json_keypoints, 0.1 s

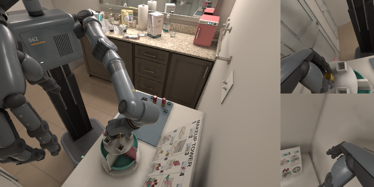R 701 -170 579, -2 23 -97, 86 -49 -14, 96, tips 17 -13 122, 29 106 123, 6 107 125, -18 107 121. L 606 7 210, -8 3 -100, 69 72 -3, 17, tips 17 -28 123, 25 -61 125, 6 -63 124, -14 -43 56. Camera 910 -172 769, -52 52 -68, 69 72 3
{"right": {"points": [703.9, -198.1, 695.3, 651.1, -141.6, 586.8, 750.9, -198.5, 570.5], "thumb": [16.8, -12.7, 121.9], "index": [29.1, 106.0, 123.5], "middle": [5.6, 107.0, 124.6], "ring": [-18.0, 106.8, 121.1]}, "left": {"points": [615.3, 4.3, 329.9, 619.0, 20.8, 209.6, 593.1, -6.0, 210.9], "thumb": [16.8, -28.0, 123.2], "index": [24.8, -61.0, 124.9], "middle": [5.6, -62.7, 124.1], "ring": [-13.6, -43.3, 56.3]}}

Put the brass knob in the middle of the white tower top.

{"right": {"points": [704.8, -196.8, 694.9, 651.9, -140.4, 586.4, 751.7, -197.3, 570.1]}, "left": {"points": [614.2, 4.5, 327.4, 612.6, 15.8, 207.4, 597.0, -0.2, 208.2], "thumb": [21.2, -64.1, 107.2], "index": [22.7, -38.7, 115.0], "middle": [5.6, -46.6, 116.2], "ring": [-13.5, -43.3, 56.3]}}
